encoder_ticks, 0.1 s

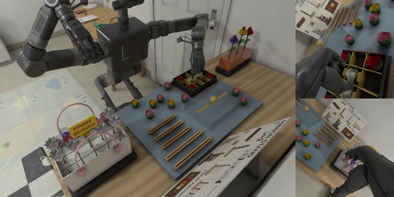R joints 151 73 -70 115 -68 115 -136, 296 -324 355, 0 0 -100, 99 11 0, 96, tips 15 -12 123, 21 106 124, 4 106 125, -13 107 122, -28 104 102. L joints 106 63 -85 121 89 -62 14, 464 178 91, 0 0 -100, -70 71 0, 26, tips 15 -18 125, 16 -75 125, 7 -43 74, -10 -40 66, -21 -39 59. Torso joints 174. Base. Camera 1020 -546 723, -60 42 -67, 62 78 -6
3761,2879,1257,3355,1274,3360,497,96,15,-12,123,21,106,124,4,106,125,-13,107,122,-28,104,102,3254,2768,1084,3421,3061,1348,2211,26,15,-18,125,16,-75,125,7,-43,74,-10,-40,66,-21,-39,59,174,0,0,2048

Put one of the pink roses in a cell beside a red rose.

3761,2879,1256,3356,1274,3360,497,96,15,-12,123,21,106,124,4,106,125,-13,107,122,-28,104,102,3275,2746,1099,3433,3067,1323,2249,26,16,-18,125,16,-75,125,7,-43,74,-10,-40,66,-21,-39,60,174,0,0,2048
